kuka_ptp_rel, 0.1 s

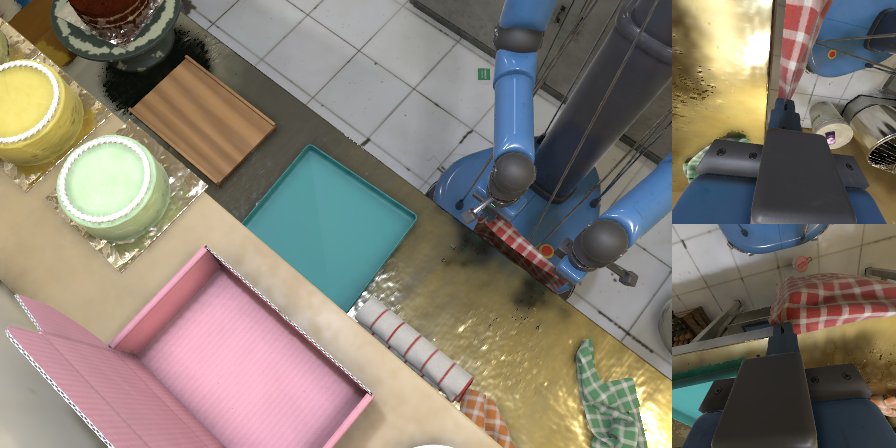R joints -35 -3 103 0 -101 -145, 358 -19 875, 0 0 -100, 0 100 0, 2. L joints -8 -12 113 0 -101 -82, 357 176 876, 0 0 -100, -100 0 0, 2. Torso joints 776. Base. Camera 863 78 2078, -20 -26 -94, -69 73 -5

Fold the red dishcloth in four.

R: PTP_REL {A1 1.19, A2 1.58, A3 -2.13, A4 0.19, A5 0.33, A6 -1.14}
R: GRIP(1.6)
L: PTP_REL {A1 0.35, A2 1.72, A3 -1.91, A4 0.00, A5 0.18, A6 -0.35}
L: GRIP(1.6)
